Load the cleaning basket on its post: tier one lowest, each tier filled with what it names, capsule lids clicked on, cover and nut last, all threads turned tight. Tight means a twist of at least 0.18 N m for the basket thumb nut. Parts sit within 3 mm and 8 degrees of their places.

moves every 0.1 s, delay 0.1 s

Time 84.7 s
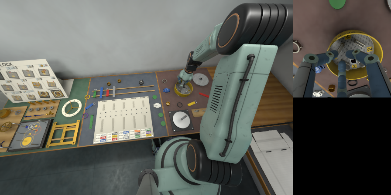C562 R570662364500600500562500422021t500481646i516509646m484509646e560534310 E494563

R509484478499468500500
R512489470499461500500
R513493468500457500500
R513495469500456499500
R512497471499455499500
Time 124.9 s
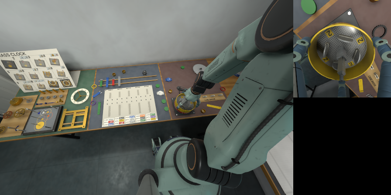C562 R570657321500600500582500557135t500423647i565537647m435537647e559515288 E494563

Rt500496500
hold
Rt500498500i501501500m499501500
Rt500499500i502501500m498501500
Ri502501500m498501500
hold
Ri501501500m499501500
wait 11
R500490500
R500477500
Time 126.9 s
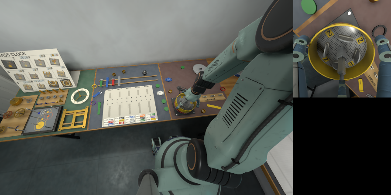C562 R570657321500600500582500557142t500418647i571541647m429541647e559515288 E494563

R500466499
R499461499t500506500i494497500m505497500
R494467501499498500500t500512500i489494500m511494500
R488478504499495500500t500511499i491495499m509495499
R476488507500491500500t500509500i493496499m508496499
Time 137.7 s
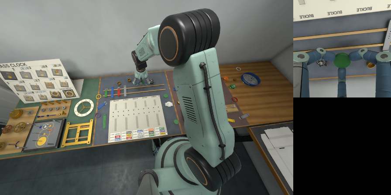C562 R488656362500600500408501540032t500476632i521512632m479512632e522535305 E494563

R455510532501454501500
R455512532501457501500
R458514531501463501500
R467515524501476500500
R478514516501488500500
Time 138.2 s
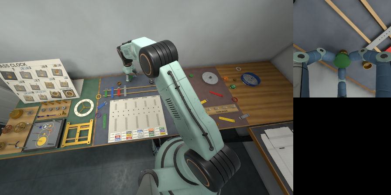C562 R465662379500600499407500464032t500476632i521512632m479512632e509558314 E494563

R490508508501495501500
R497502502
hold
R500500500
R500500500501501501500
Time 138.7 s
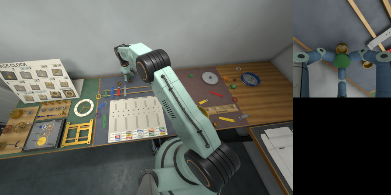C562 R461665382500600500410500457032t500476632i521512632m479512632e505567316 E494563

R502501499503500505500
R504502498506499509500
R505507497507500511500i497499498
R505511496506500510500
R504513497504500507500
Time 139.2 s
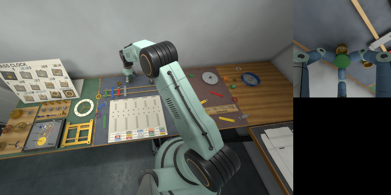C562 R462668381487599508410492457032t500476632i521512632m479512632e509559315 E494563

R502513499503500504500i498499499
R501511500
R500507500
R498504501
R496502503499500499500
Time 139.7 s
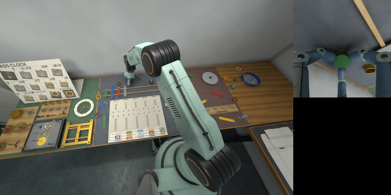C562 R462673380482598512411489457031t500476632i520512631m479512632e511558315 E494563

R496501503497500497500
R497501501495500494500
R498502501494500491500
R499502501494500490500
R499502500495500492500
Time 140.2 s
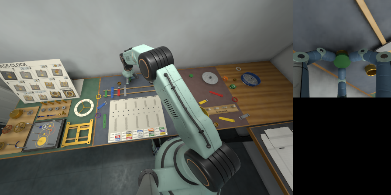C562 R461674381492600504410495457031t500476632i520512631m479512632e508565317 E494563

R500502500496500494500i499499499
Rt500501500i500499500m501500500
Rt500499500i501501500m499501500
Rt500496500i502502500m497502500
Ri502502500
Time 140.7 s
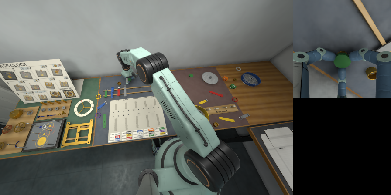C562 R461674381499600500410499457034t500475632i522512632m478512632e505572318 E494563

hold
hold
Ri501500500
Ri501500501
hold
Rt500500501
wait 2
R500496500t500494504i510506509m490506510
R499491500500500499500t500487511i516509514m484509514
R499489499t500484512
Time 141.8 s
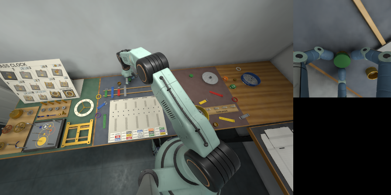C562 R461674381499600500410499457044t500471634i526515635m474515635e505571317 E494563

R497489499t500489508i507504505m493504505
R495490498
R493492497
R490495495t500498500
R488497494t500499500
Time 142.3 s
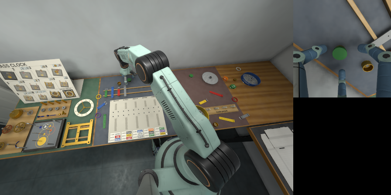C562 R459668380500600500410500457075t500455646i540523646m460523646e504569316 E494563

R486499494
R485500493
R486500494
R490500496
R495503498
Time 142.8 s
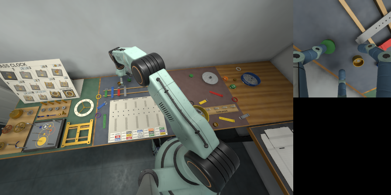C562 R452667377500600500410500457076t500454646i540523646m460523646e501570314 E494563

R499505499
R500507500
R500507500
R500509500
R500512500
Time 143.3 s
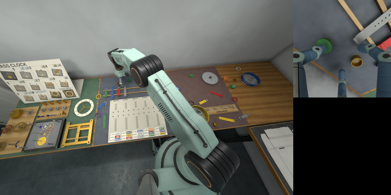C562 R451669377500600500410500457076t500454646i540523646m460523646e500572314 E494563

Rt500499501
hold
Rt500499502
Ri499500501
hold
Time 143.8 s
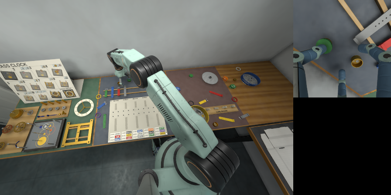C562 R451669377502600500410502457076t500454646i540523646m460523646e499573314 E494563

hold
R500514500
R500517500i499500501
R500520499t500499501
R500522499t500498501i499500502
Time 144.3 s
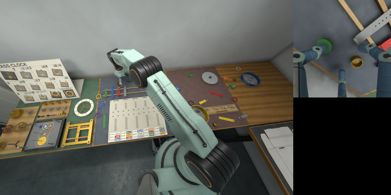C562 R450669377502600501410502457076t500454647i541523646m460523646e499573315 E494563

hold
R501522500
Ri498501503
hold
R501521500
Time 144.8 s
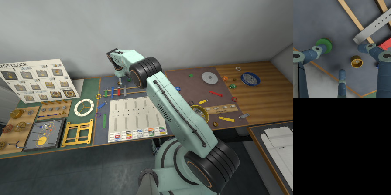C562 R450669377502600500410502457076t500454646i540522646m460523646e498574315 E494563

R501516500t500499502
R501510500
R501503500i499501502
R500498500t500504497i494498496m505497496
R500495500t500510491i489494487m510494489
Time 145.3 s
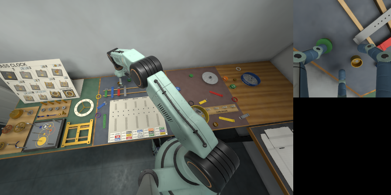C562 R451669376502600499410501457075t500455648i539523648m460523646e499573314 E494563

R501493501t500512488i492495489m507496493
R503495503501498501500t500507497i498498499m504498499
R505498504500495500500t500498500i499499497m502499496
R507500506500492500500t500499498i499499496
R508501508500490500500
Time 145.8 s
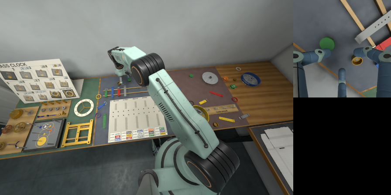C562 R452666377500600500411500454053t500465640i530517639m470517638e501570314 E494563

R510500509500488500500t500502495
R510500509500488500500t500502500i497498498m504498498
R507500508500491500500t500499501i501500500m500500499
R505501506500494500500t500501500i499500500m501500500
R503501503t500501498i501501501m498501501
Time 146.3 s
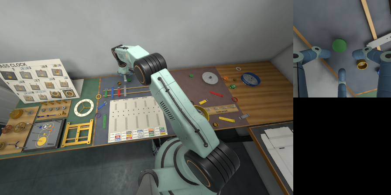C562 R457666382500600500422500438048t500466636i527516633m473515633e503572316 E494563

hold
hold
R500505499502500506500i501500500
R501509499505500512500
R502512499505500514500
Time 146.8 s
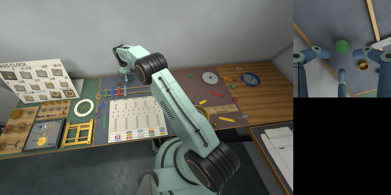C562 R457667383496600501424498436050t500467634i528516634m471516634e505570317 E494563

R501512500505500513500
R501511501503500508500
R500507500
R500506499
R500505500
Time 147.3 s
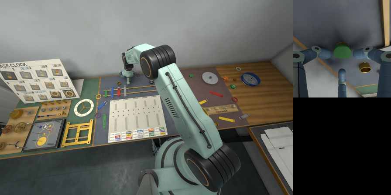C562 R457673383479597507425489435050t500467634i529516634m471516634e509564317 E494563

hold
hold
Rt500505499i496498499m504498499
hold
Ri496498499
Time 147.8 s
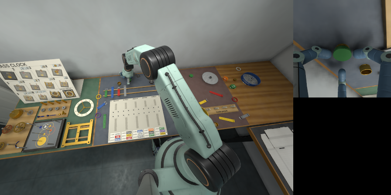C562 R457674383479597507425489435048t500468634i528516634m472516634e509565317 E494563

Rt500501499i496498499m504498499
hold
Rt500504499i499499499m501499499
Rt500506499i498498498m502499498
Rt500505499
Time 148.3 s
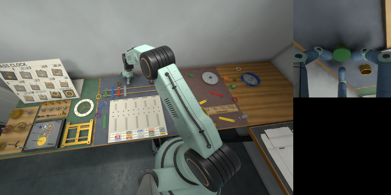C562 R457674383479597507425489435039t500472633i524514633m477513633e509565317 E494563

Ri497498498
Rt500502499
Ri498497499
hold
hold
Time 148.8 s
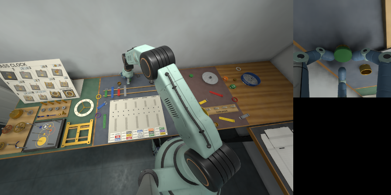C562 R457674383479597507425489435036t500475632i524515632m478513631e509565317 E494563

R500492500
R500484500
R500478500
R500478500
R500485500
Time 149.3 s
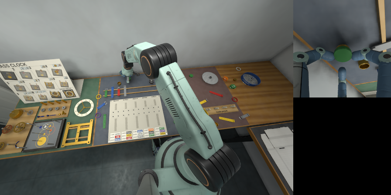C562 R457669383479597508425489435036t500475632i524515632m478513631e510561316 E494563

hold
hold
hold
hold
B500499500
B500496500
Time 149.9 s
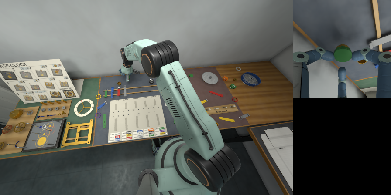C562 R457665383479597507425489435036t500475632i524515632m478513631e510559315 E494563

B500492500
R501499500 B500488500
B500484500
B500480500
B500476500
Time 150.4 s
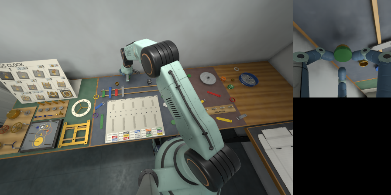C562 R457665383479598507425489435036t500475632i524515632m478513631e509559315 E494563

B500473500
B500470500
B500468500
B501465500
B501464500
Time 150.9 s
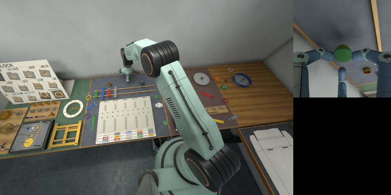C562 R457665383479597507425489435036t500475632i524515632m478513631e509559315 E494563

B500463500
B500463500
B500462501
B500462501
B500463500
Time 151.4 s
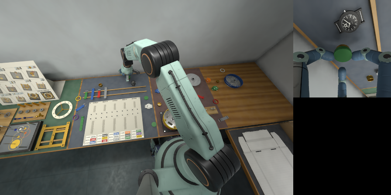C562 R457665383479597507425489435036t500475632i524515632m478513631e508559315 E494563

B501464500
B501466500
B500467500
B500469500
B500473500
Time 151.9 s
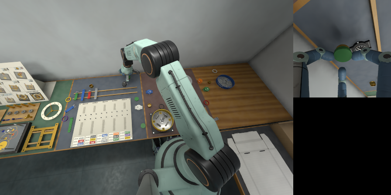C563 R457665383479597507425489435036t500475632i524515632m478513631e509559315 E494563

B500476500
Ri497498499 B500479500
B500483500
B500487500
B500491500
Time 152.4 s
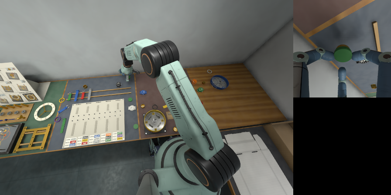C562 R457665383479597507425489435036t500475632i523515632m478513631e509559315 E494563

hold
hold
hold
hold
hold
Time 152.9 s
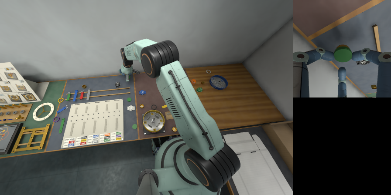C562 R457665383479598507425489435036t500475632i523515632m478513631e511559315 E494563

hold
hold
hold
R508497500498501496500
R518495500497503492500
R531493500496505491500
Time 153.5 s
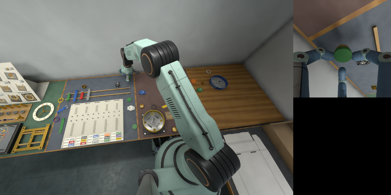C562 R459664382481598506424490436036t500475632i523515632m478513631e510559315 E494563

R543491500496508491500
R551492500496510491500
R554494500496510491500
R555496500497511494500
R554496500499511498500
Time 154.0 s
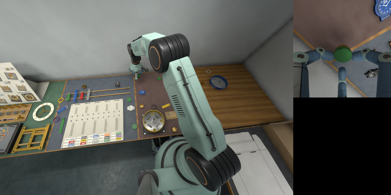C562 R482660383498600501415499448036t500475632i523516632m478513631e518553316 E494563

R555497500500512499500
R555498500500513499500
R554499500500513500500
R555499500500513500500
R555498500499513500500
